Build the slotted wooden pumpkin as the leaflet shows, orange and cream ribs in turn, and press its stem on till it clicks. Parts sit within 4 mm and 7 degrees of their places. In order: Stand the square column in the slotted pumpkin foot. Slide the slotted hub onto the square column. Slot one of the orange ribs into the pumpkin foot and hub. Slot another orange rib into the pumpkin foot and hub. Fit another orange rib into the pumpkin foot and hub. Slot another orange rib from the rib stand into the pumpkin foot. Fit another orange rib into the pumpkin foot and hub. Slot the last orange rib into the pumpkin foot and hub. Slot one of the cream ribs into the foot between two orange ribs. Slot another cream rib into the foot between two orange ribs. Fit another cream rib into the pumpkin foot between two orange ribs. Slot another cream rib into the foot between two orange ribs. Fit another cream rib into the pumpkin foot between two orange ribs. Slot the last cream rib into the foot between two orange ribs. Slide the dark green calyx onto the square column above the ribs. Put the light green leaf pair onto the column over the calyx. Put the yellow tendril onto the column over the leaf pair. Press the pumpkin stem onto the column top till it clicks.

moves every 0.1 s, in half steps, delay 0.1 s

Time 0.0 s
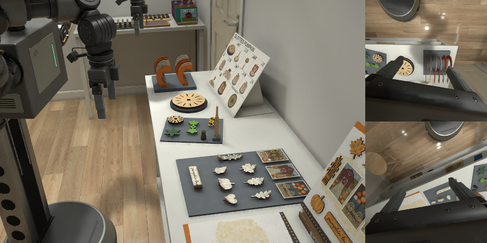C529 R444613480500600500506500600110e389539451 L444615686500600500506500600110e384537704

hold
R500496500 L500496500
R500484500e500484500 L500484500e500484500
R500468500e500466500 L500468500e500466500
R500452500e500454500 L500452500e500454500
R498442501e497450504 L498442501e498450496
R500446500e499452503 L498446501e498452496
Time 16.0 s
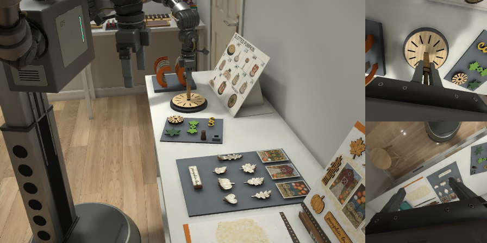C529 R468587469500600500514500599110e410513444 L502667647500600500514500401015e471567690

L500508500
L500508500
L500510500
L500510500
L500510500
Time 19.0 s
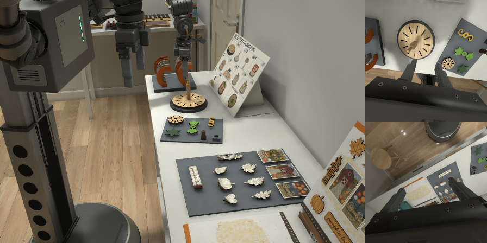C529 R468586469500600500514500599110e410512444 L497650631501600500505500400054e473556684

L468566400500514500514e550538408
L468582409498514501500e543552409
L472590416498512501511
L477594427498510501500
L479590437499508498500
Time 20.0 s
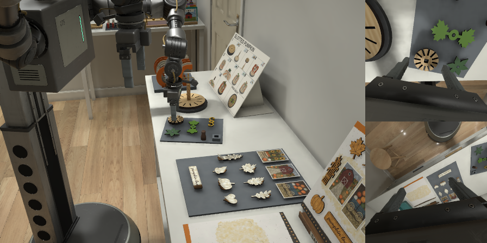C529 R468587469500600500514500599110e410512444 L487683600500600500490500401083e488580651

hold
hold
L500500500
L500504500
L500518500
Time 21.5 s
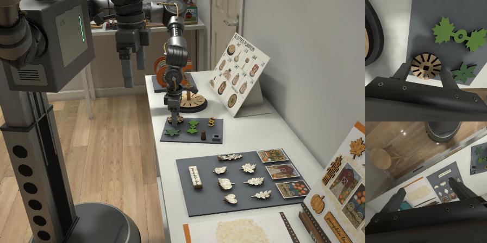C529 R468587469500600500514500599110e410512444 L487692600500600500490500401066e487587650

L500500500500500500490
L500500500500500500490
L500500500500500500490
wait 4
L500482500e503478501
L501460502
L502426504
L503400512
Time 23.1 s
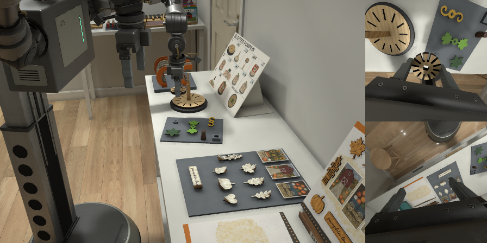C529 R468587469500600500514500599110e410513444 L491660614500600500496500400066e484564665

L534440614500484500500
L537466622501482502500
L537488620503482501500
L528510593502486499500
L517520556
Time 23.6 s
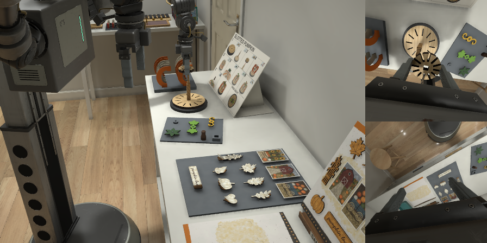C529 R468587469500600500514500599110e410512444 L500649642499600500511500401066e471556688

L508516523502498499500
hold
hold
hold
hold
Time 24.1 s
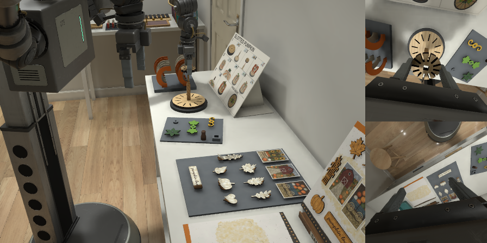C529 R468587468500600500514500599110e410512444 L501652647500600501513501401066e468559692

L498514501
L497528499e506512495
L499540498e508516494
L501542497
L500542500
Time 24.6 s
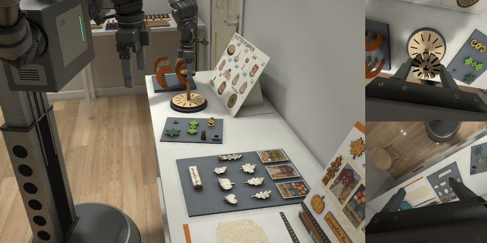C529 R468587469500600500514500599110e410512444 L501658647500600501513501401066e469561691

L498534501
L498520501
L500508500
hold
hold
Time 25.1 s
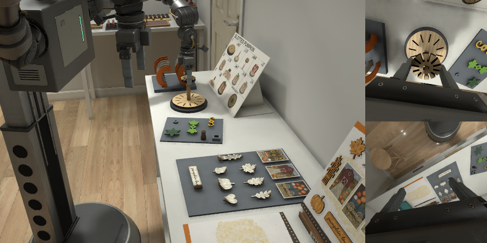C529 R468586469500600500514500599110e410512444 L501664647500600500513500401066e471565690

hold
L500502500
L498506501
L498510501
L500510500
L502510499500498500500
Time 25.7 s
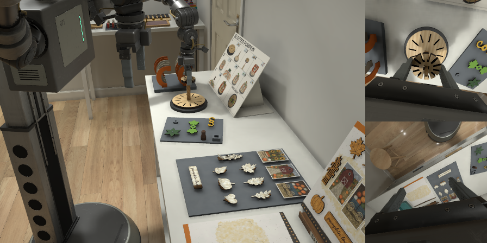C529 R468587469500600500514500599110e410512444 L501665647500600500513500401066e471566690

L500510500
L500510500
L500508500
L500506500
hold
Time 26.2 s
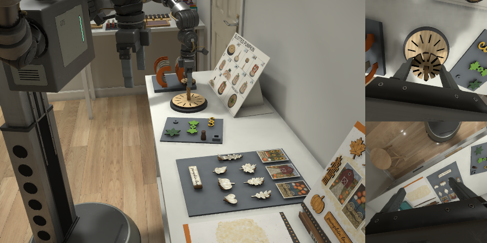C529 R468587469500600500514500599110e410512444 L501667647500600500514500401066e471567690

hold
hold
L500500500500500500518
hold
hold
hold
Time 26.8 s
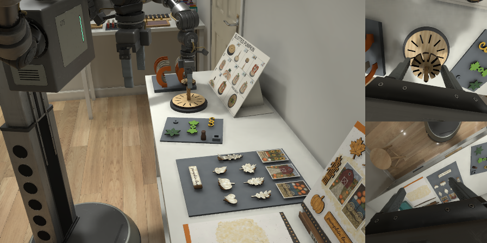C529 R468587469500600500514500599110e410512444 L501668647500600500514500401084e471568690

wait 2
L498480501
L498456501
L500426500
L500410500e483444510
L499418498e486450504
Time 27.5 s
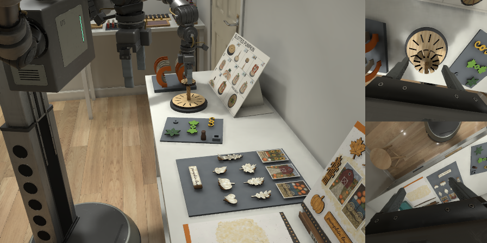C529 R468587469500600500514500599110e410512444 L501660647500600500514500401084e470563691

L499442498e490464502
L500470500
hold
hold
hold
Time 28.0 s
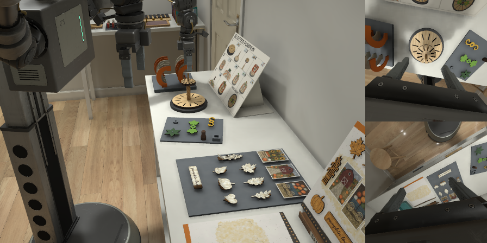C529 R468587469500600500514500599110e410512444 L501647647500600500514500401084e467555692

hold
B501500504
B502500515
B505500531
R504500505 L500502504 B508500547
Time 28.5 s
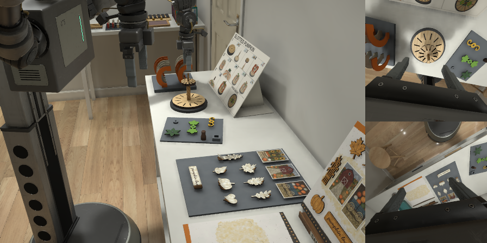C529 R471587471500600500511500599110e412512445 L500647650500600501516501401084e466555693

B510500559
L501502506 B511501567
L499500503 B512501572
R498498501 B512501573
B511501568
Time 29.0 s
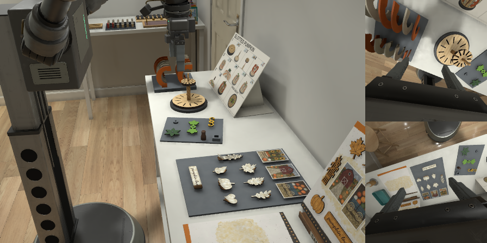C529 R498587498500600500488500599110e444512457 L484647679500600500539500408084e443555712

B509501560
B508501551
R498500496 B505500537
R497500495 L501498497 B503500520
L502498495
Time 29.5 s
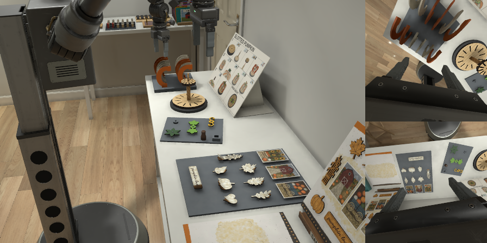C529 R513586523500600500471500596110e471512475 L467647698500600500555500416084e418555724

R497500493
hold
L500500500
hold
hold
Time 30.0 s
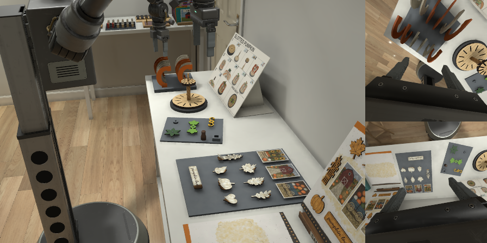C529 R513587522500600500470500595110e472512475 L467647698500600500555500416084e417555724

hold
hold
L499500498500498500497
L501502497500484500500
L501504497500468500492
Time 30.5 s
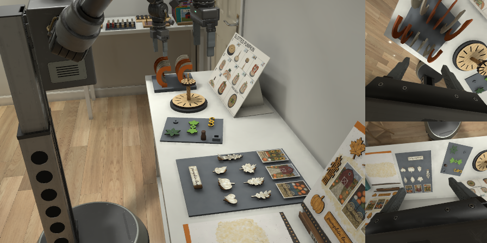C529 R513587522500600500470500595110e472512476 L467647698500600500556500417081e417555724

L502506495500442500500
L503508492500420500491
L505510491500406500500
L505510491500400500492e508512498
L504512489500396500500e508510498
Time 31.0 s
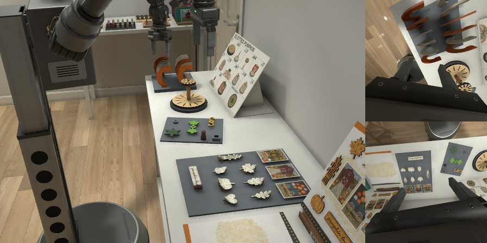C529 R513587522500600500470500595110e472512476 L468649696499600500594501465058e419558724

L504512489500396500491e508512498
L504512489500396500500e509502496
L504510489500396500492e510492493
L504510489500398500500e512498492
L506510489500396500491
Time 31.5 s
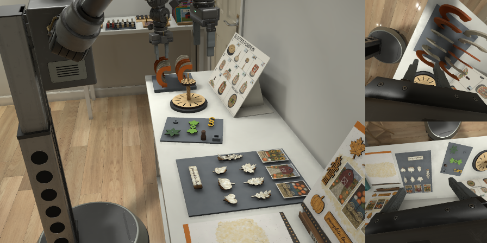C529 R513587522500600500470500595110e472512475 L469652693500600500586500552039e421559723

L505512491500396500500
L505510491500396500493
L503512492500400500500e506516499
L505510491500410500497e509508496
L503508492500430500500
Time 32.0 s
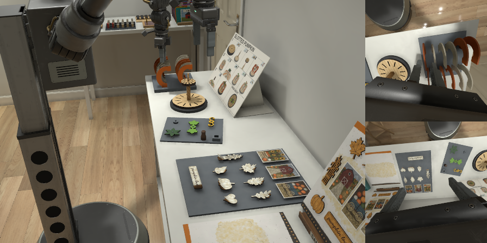C529 R513586523500600500470500595110e472512476 L470655691500600500514500599020e423563722

L502504495500452500500
L501502497500476500500
hold
hold
hold
L497516499
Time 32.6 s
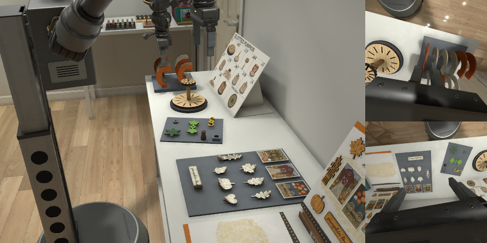C529 R513586522500600500470500595110e472512476 L471656690500600500485500599020e424564722

L497532499
L497542499
L500540500
L500538500
L500532500
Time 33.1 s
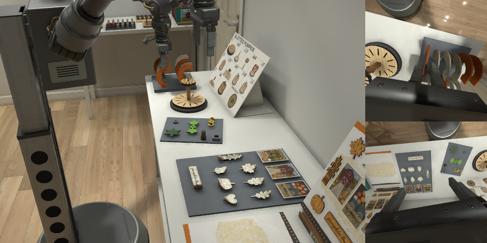C529 R513587522500600500470500595110e472512476 L470663690499600500485500599020e425569722

L499520498
hold
hold
L500498500499500498480
hold
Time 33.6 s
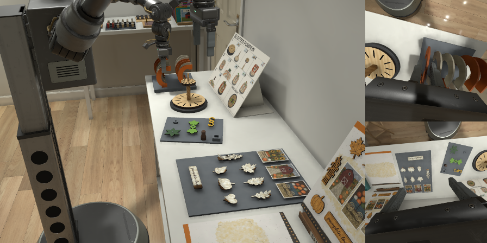C529 R513587522500600500470500595110e472512476 L470668690500600500485500599020e426572721

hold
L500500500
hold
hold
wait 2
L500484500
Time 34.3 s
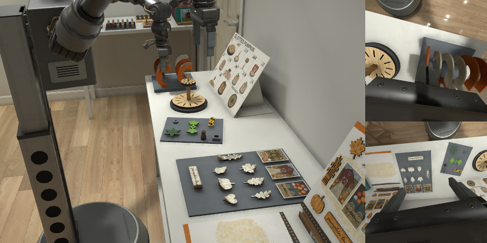C529 R513587522500600500470500595110e472512476 L470668690500600500485500599003e425572722

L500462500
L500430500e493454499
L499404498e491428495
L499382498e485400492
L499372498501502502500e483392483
